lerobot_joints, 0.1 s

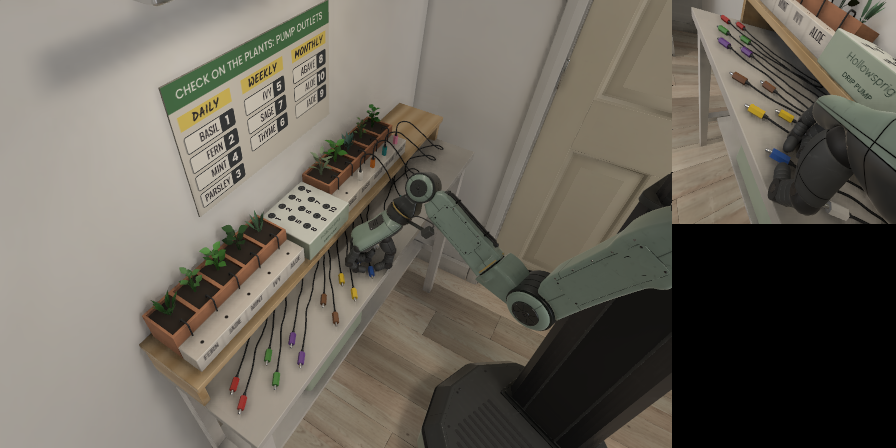R joints 83 15 97 35 -95 -44, 271 -473 -1, 7 14 -99, 89 -46 0, 9, tips 22 37 129, 23 76 131, 8 53 89, -13 48 80. Torso joints 580. Base. Camera 733 48 884, -39 -57 -72, -83 56 0
{"j1.pos": 83.0, "j2.pos": 14.6, "j3.pos": 97.4, "j4.pos": 34.6, "j5.pos": -94.6, "j6.pos": -44.2, "grip.pos": 7, "thumb_x.pos": 22.1, "thumb_y.pos": 36.6, "thumb_z.pos": 128.6, "index_x.pos": 23.5, "index_y.pos": 75.7, "index_z.pos": 130.8, "middle_x.pos": 8.2, "middle_y.pos": 52.7, "middle_z.pos": 89.4, "ring_x.pos": -13.3, "ring_y.pos": 48.4, "ring_z.pos": 79.6, "t1.pos": 579.6, "forward.pos": 0.0, "left.pos": 0.0, "turn_left.pos": 0.0}

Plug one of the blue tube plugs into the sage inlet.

{"j1.pos": 83.0, "j2.pos": 14.5, "j3.pos": 97.2, "j4.pos": 34.6, "j5.pos": -94.2, "j6.pos": -44.5, "grip.pos": 4, "thumb_x.pos": 22.1, "thumb_y.pos": 38.9, "thumb_z.pos": 128.5, "index_x.pos": 24.0, "index_y.pos": 70.8, "index_z.pos": 130.8, "middle_x.pos": 8.2, "middle_y.pos": 52.7, "middle_z.pos": 89.5, "ring_x.pos": -13.3, "ring_y.pos": 48.4, "ring_z.pos": 79.8, "t1.pos": 579.6, "forward.pos": 0.0, "left.pos": 0.0, "turn_left.pos": 0.0}
